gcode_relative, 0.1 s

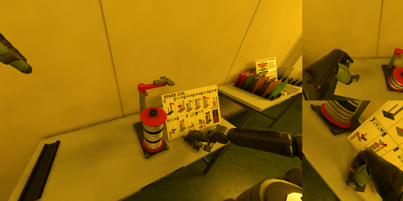R 345 -413 -4, 1 1 -100, 94 33 1, 21, tips 17 21 106, 17 72 108, 6 43 74, -10 41 66, -21 39 60. L 359 100 550, 22 -30 -93, -90 -42 -8, 29, tips 15 -16 125, 15 -77 125, 6 -43 74, -10 -41 66, -21 -39 60. Base. Head -23 34. Camera 101 -37 587, 76 -33 -55, -40 -92 0

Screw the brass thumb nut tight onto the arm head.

T1 G91 G1 X0.2 Y-0.7 Z1.1 A0.0 B0.0 C0.0 S21.6
T2 G91 G1 X0.0 Y0.0 Z0.0 A0.0 B0.0 C0.0 S29.2
